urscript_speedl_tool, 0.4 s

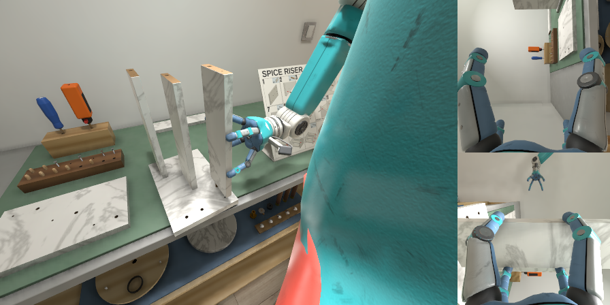R -17 213 312, -86 1 -50, -36 -71 60, 115, tips 0 -66 124, 64 0 124, 0 63 124, -63 0 124. L -503 204 -128, -1 0 100, 70 72 0, 126, tips 0 86 115, 86 0 115, 0 -86 115, -86 0 115. Base. Head -57 37. Camera 388, 0 60 80, 100 0 0

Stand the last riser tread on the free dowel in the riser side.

speedl(in_tool([-0.021, -0.022, 0.000, 0.00, 0.00, 0.00]), a=5) # right
rq_move(51) # right
set_thumb([0.000, 0.000, 0.000]) # right
set_index([0.000, 0.000, 0.000]) # right
set_middle([0.000, 0.000, 0.000]) # right
set_ring([0.000, 0.000, 0.000]) # right
speedl(in_tool([0.000, 0.000, 0.000, 0.00, 0.00, 0.00]), a=5) # left
rq_move(0) # left
set_thumb([0.000, 0.000, 0.000]) # left
set_index([0.000, 0.000, 0.000]) # left
set_middle([0.000, 0.000, 0.000]) # left
set_ring([0.000, 0.000, 0.000]) # left
set_base([0.000, 0.000, 0.000])
set_head([0.00, 0.00])
